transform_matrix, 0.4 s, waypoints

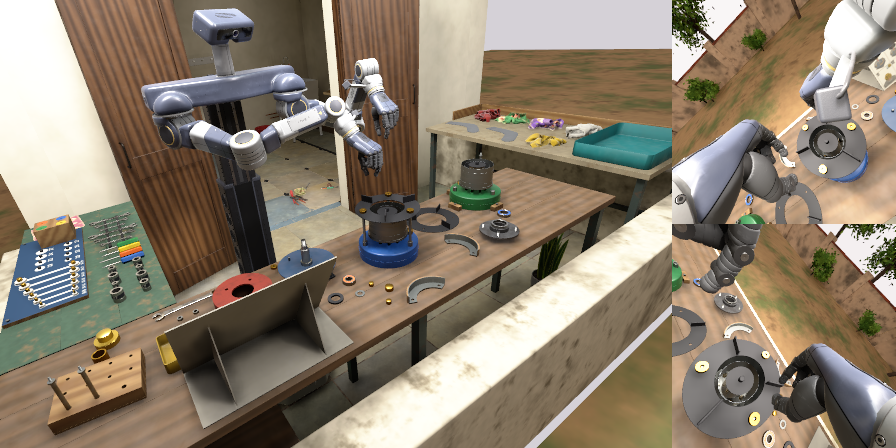R 458 287 335, 0 0 -100, 87 50 0, 7, tips 15 31 124, 16 62 125, 7 43 74, -10 40 66, -21 39 60. L 369 410 423, -1 0 -100, -100 9 0, 16, tips 15 -25 124, 15 -68 126, 6 -44 75, -10 -40 66, -22 -39 60. Base. Camera 1420 -417 782, -77 44 -47, 53 84 -9
right matrix: -0.501 0.866 -0.001 0.458 0.866 0.501 0.001 0.287 0.002 0.000 -1.000 0.335; gripper: 0.007; thumb: 0.015 0.031 0.124; index: 0.016 0.062 0.125; middle: 0.007 0.043 0.074; ring: -0.010 0.040 0.066; little: -0.021 0.039 0.060
left matrix: -0.090 -0.996 -0.005 0.369 -0.996 0.090 -0.002 0.410 0.002 0.005 -1.000 0.423; gripper: 0.016; thumb: 0.015 -0.025 0.124; index: 0.015 -0.068 0.126; middle: 0.006 -0.044 0.075; ring: -0.010 -0.040 0.066; little: -0.022 -0.039 0.060
base: 0.000 0.000 0.000

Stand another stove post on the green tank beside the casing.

right matrix: -0.501 0.866 0.000 0.458 0.866 0.501 0.000 0.288 0.000 0.000 -1.000 0.335; thumb: 0.015 0.031 0.125; index: 0.016 0.063 0.125; ring: -0.010 0.041 0.065
left matrix: -0.090 -0.996 -0.005 0.369 -0.996 0.090 -0.002 0.411 0.002 0.005 -1.000 0.422; little: -0.021 -0.039 0.060
base: 0.002 -0.014 -0.002
